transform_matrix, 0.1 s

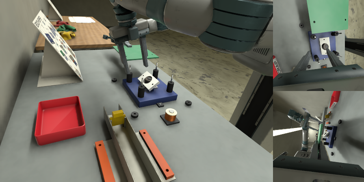R 613 -285 930, -23 97 0, 0 0 -100, 6. L 619 -15 931, -26 -6 -96, -93 -24 26, 71. Base. Camera 736 568 1175, -18 -84 -51, -98 17 7
right matrix: 0.972 -0.002 -0.234 0.613 0.234 -0.002 0.972 -0.285 -0.002 -1.000 -0.001 0.930; gripper: 0.006
left matrix: 0.246 -0.934 -0.259 0.619 -0.969 -0.240 -0.056 -0.015 -0.010 0.265 -0.964 0.931; gripper: 0.071
base: 0.000 0.000 0.000

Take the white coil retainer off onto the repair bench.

right matrix: 0.972 -0.006 -0.234 0.613 0.234 0.014 0.972 -0.285 -0.002 -1.000 0.015 0.932; gripper: 0.001
left matrix: 0.258 -0.822 -0.507 0.598 -0.966 -0.234 -0.113 -0.020 -0.025 0.519 -0.855 0.912
